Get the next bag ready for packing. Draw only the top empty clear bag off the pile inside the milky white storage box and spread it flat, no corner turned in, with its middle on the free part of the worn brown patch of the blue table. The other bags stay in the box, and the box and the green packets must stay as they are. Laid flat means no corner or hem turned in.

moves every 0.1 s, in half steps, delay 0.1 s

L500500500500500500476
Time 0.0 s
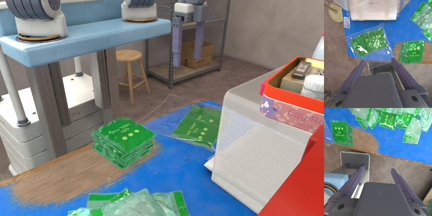C530 R412535349500600500433500426080e418440415 L518560408500600500433500426080e496447458

L504504497
L509512493
L523528480497502496500
L538544470495504495500
L552562458493504493500
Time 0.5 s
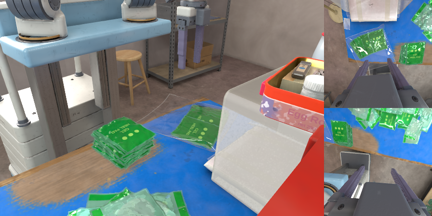C530 R412535349500600500433500426080e418440415 L521564406501600499432500427056e498449454

L563574450493504493500
L568582443493504491500
L572584443491506491500
L572584443491506491500
L572582443491506491500
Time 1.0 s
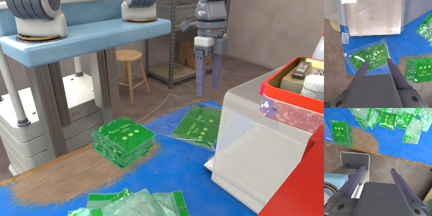C530 R412535349500600500433500426080e418440415 L535581395506600494429500429056e508461440

L568578441490504489500
L566572442488504490500
L559564445488502488500
L552554452488502488500
L539540462490500489500
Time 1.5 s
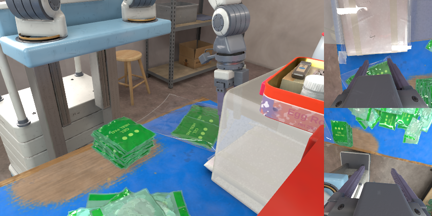C530 R412535349500600500433500426080e418440415 L549596383513598486428500431056e516475431

L528526472491500493500
L518514483
hold
L504502497
L500500500500500498500
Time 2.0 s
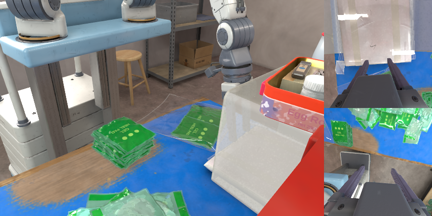C530 R412535349500600500433500426080e418440415 L552599379516597483428500431056e518479429

hold
L498500500
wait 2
L500500500
L504502497
L508506497
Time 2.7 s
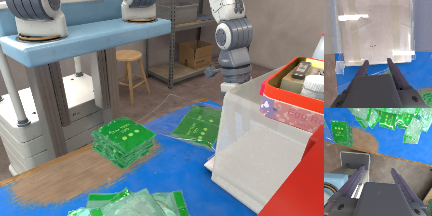C530 R412535349500600500433500426080e418440415 L552599379517597482428500431056e518479429

L509508495
L509508495
L509508495
L509508495
L506510497
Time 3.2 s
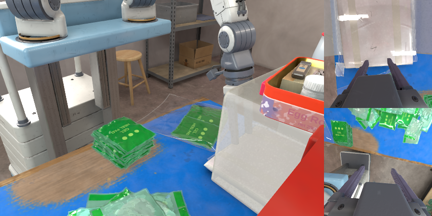C530 R412535349500600500433500426080e418440415 L554601378517597483428500431056e519482428

L502510498
L500512498
L500514498
L500514500
L500514500
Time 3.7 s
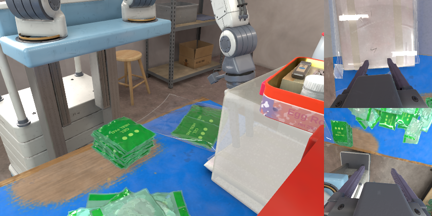C530 R412535349500600500433500426080e418440415 L555603377517597483428500431056e520484427

L500512500
L500500500
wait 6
L500504502
L500508502
L500510502
L498510502500500500490
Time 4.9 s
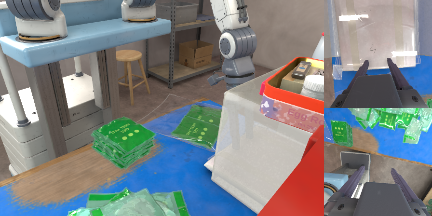C530 R412535349500600500433500426080e418440415 L555604377517597482428500431056e520484427

L498508502500500500490
L498508502500500500490
L500508500502500502490
L500508500502500502490
L500508500500500502490
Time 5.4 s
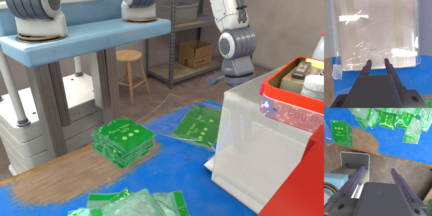C530 R412536349500600500433500426080e418440415 L555604377517597482428500431038e520484427

L498508502500500500490
L498508502500500500490
L498508502500500500490
L498508502500500500490
L498508502500500500490
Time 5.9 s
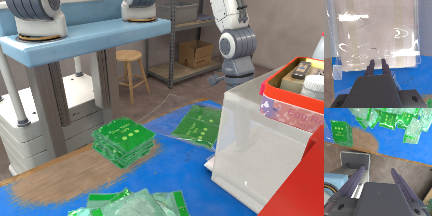C530 R412535349500600500433500426080e418440415 L555604377517597482428500431015e520484427

L498508502502500502492
L498508502502500502493
hold
hold
hold
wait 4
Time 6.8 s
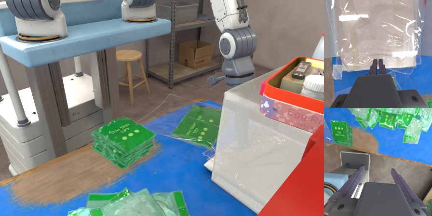C530 R412535349500600500433500426080e418440415 L555604377517597482428500431005e520484427

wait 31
L500498502
L498488502
L496476503
L495468505
L491464509
L486462514500500500495
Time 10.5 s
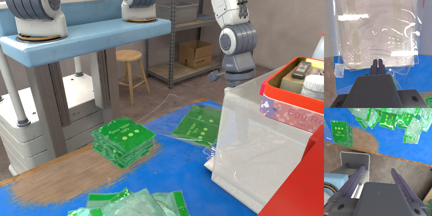C530 R412535349500600500433500426080e418440415 L554600378517597483428500431002e519480429

L476458526502500502500
L468456533505500505500
L472468528
L484482516
hold
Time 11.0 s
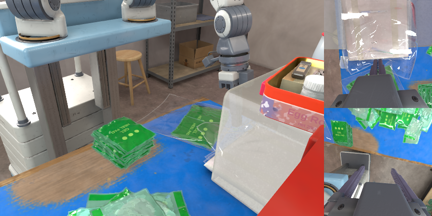C530 R412535349500600500433500426080e418440415 L549592383515598485428500431001e516473433

hold
hold
hold
hold
L493492507
L482482517502500502500
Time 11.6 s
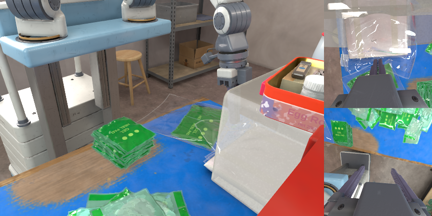C530 R412535349500600500433500426080e418440415 L549592384514598485428500431001e516472433

L463462536505500503500
L447448554507500505500
L430440571507500509500
L417440583510502511500
L408446586512502512500
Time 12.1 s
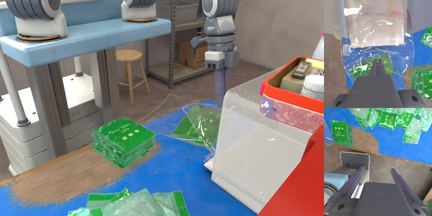C530 R412535349500600500433500426080e418440415 L538582395510599489428500431001e509461441

L404452587514504512500
L397462582514508512500
L389470571514514510500
L385478553511522508500
L386484535509530507500
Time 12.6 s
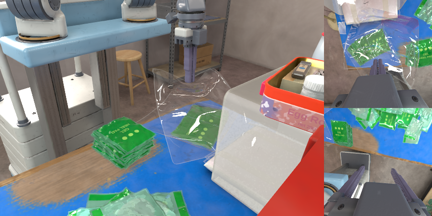C530 R412535349500600500433500426080e418440415 L516574411503600497423501437001e497450452

L396490509507536505500
L409494485505542505500
L423498461503544504500
L433500445500546502500
L438500438500548500500
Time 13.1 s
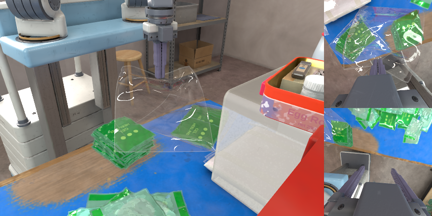C530 R412535349500600500433500426080e418440415 L497572408500600501408500462001e489449451

L438500434498548500500
L438500434500548500500
L438500434500548502500
L438500434500548502500
L438500434498548502500
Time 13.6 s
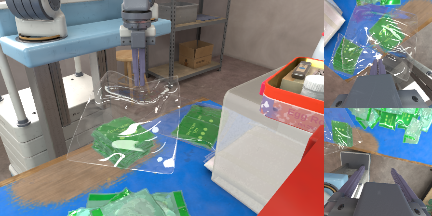C530 R412535349500600500433500426080e418440415 L484572394500600501400500496001e483454443

L437498432498548500500
L438498434500548500500
L438500434500548500500
L438500434500548500500
L438500434498548500500
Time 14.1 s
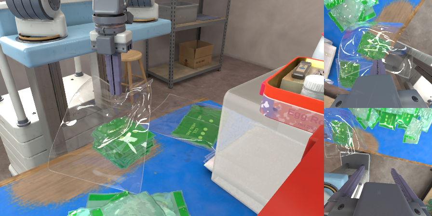C530 R412535349500600500433500426080e418440415 L471572381500600501405500530001e476460435

L437500432498548500500
L438508434498548500500
L438518434500546500500
L438540436500544500500
L438562438500544502500
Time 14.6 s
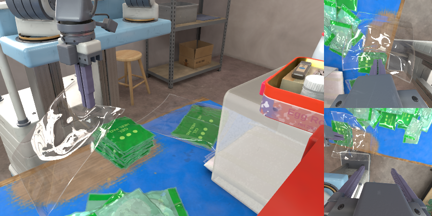C530 R412535349500600500433500426080e418440415 L458575367501600500420500561001e469470426

L448584447498538502500
L460598459498532500500
L478606477498520500500
L495610493498512500500
L509608507
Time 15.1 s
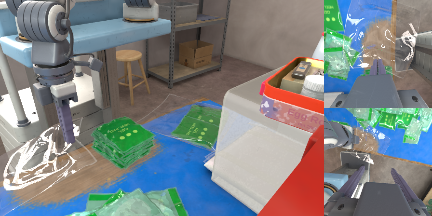C530 R412535349500600500433500426080e418440415 L450595359500600500435500576001e464487416

L514600512
L514578512
L509554509500500500500
L505530505
L503514504
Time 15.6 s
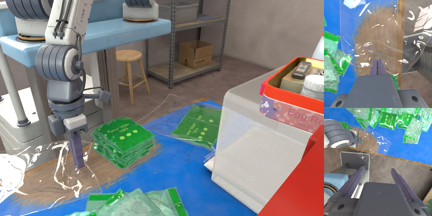C530 R412535349500600500433500426080e418440415 L453610361500600500435500576001e464495413

hold
hold
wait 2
L500500500500494500500
L500500500500488500500
L500500500500478500500
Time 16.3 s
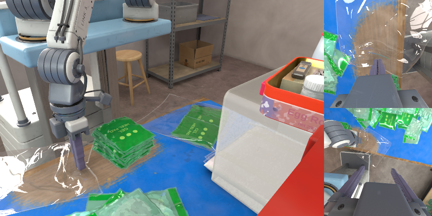C530 R412535349500600500433500426080e418440415 L453611361500600500433500575001e464496413

L500500500500472500500
L500500500500466500500
L500502500500466500500
L500502500500470500500
L500500500500476500500
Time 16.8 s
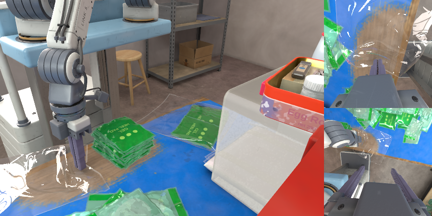C530 R412535349500600500433500426080e418440415 L453611361500600500419500558001e464496413

L500500500
L500500500500492500500
L500500500
hold
hold
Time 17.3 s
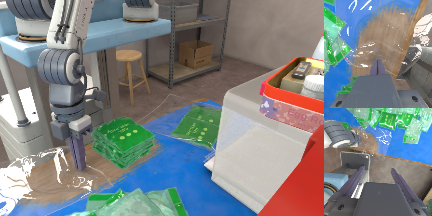C530 R412535349500600500433500426080e418440415 L453611361500600500415500553001e464496413

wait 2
L500508500
L500516500
L500520500
L500518500
L500516502
L500514502500500500540
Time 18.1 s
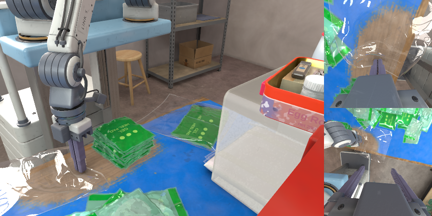C530 R412535349500600500433500426080e418440415 L453613361500600500415500553001e464497412

L500514502500500500540
L500512502502500500540
L501512504502500500540
L501512506502500498533
hold
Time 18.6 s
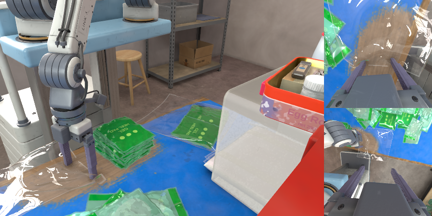C530 R412536349500600500433500426080e418440415 L453613361500600500415500553078e464498412

hold
hold
L501512504
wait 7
L501506504
L501498504
L501482504
L501462504
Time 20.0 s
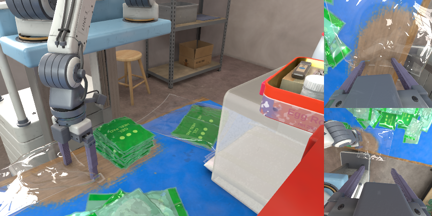C530 R412536349500600500433500426080e418440415 L453613361500600500415500553080e464497412

L503432504
L505410507
L508392515
L513386522
L516394526
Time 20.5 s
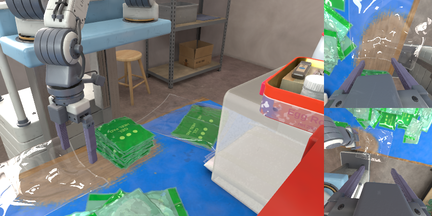C530 R412535349500600500433500426080e418440415 L454597363500600500415500553080e466483418

L516410526
L511442519
hold
hold
hold
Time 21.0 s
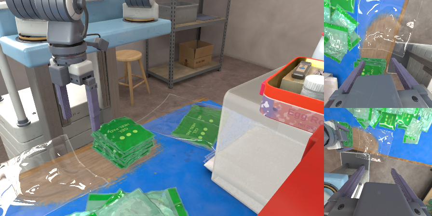C530 R412535349500600500433500426080e418440415 L456582366500600500415500553080e468474424

hold
hold
hold
hold
hold
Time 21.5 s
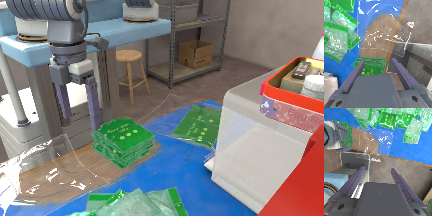C530 R412535349500600500433500426080e418440415 L456582366500600500415500553080e468474424

hold
hold
hold
hold
hold
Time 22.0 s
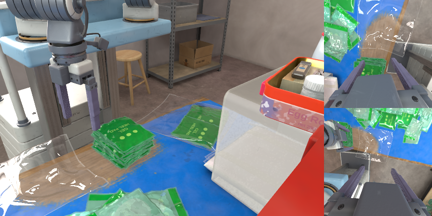C530 R412535349500600500433500426080e418440415 L456582366500600500415500553080e468474424

done
